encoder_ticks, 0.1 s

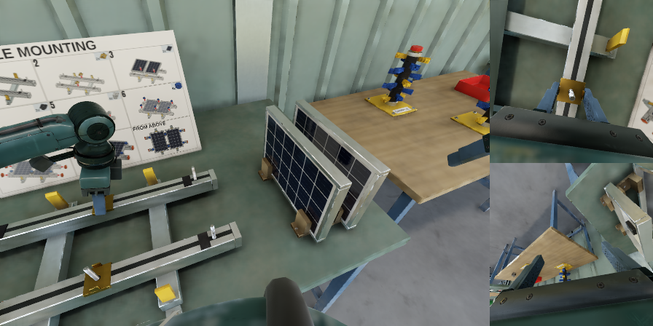R joints 84 82 -65 125 79 -84 41, 437 -352 259, 51 -1 -86, 0 100 -1, 110. L joints 69 69 -78 108 75 -102 -21, 385 393 83, -16 26 -95, 86 50 -1, 46. Torso joints 394. Base. Head 8 43. Camera 111 12 507, 72 11 -68, 15 -99 0
3006,2985,1307,3465,2952,1093,2518,110,2835,2833,1165,3280,2898,885,1804,46,394,0,0,2048,2144,2537

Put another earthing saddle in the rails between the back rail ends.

3007,2984,1307,3465,2952,1093,2518,110,2834,2832,1165,3279,2897,887,1804,60,394,0,0,2048,2144,2537
